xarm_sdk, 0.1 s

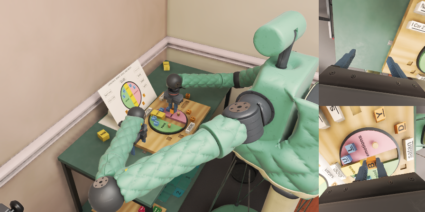R 620 -79 106, 0 0 -100, -100 -3 0, 24. L 556 311 143, 1 0 -100, 15 -99 1, 91. Base. Camera -178 1064 1236, 49 -61 -62, -79 -62 0
right.set_servo_cartesian([620.2, -78.6, 106.1, -179.9, -0.2, -88.0])
right.set_gripper_position(189)
left.set_servo_cartesian([555.6, 311.1, 142.8, 179.7, -0.3, 8.8])
left.set_gripper_position(707)
base.move(0.0, 0.0, 0.0)

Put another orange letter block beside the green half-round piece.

right.set_servo_cartesian([588.3, -21.5, 106.1, -179.9, -0.3, -85.0])
right.set_gripper_position(4)
left.set_servo_cartesian([539.8, 335.1, 135.3, 179.8, -0.1, 8.8])
